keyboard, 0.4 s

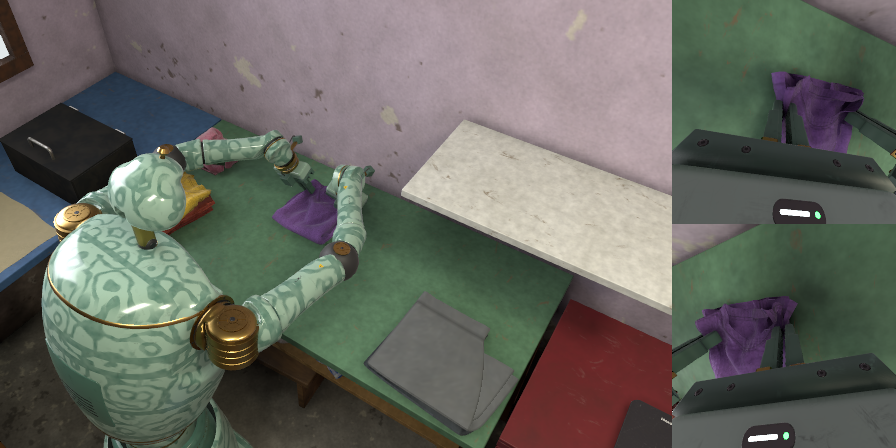R 24 1260 1286, -3 90 44, 84 26 -47, 6. L -86 1261 1364, 44 89 13, 75 -28 -61, 7. Base. Camera 1296, 0 72 69, 100 0 0

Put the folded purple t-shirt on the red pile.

R> a3 r21 s2 e1 l2 x5 L> a2 r22 s4 i1 q1 j1
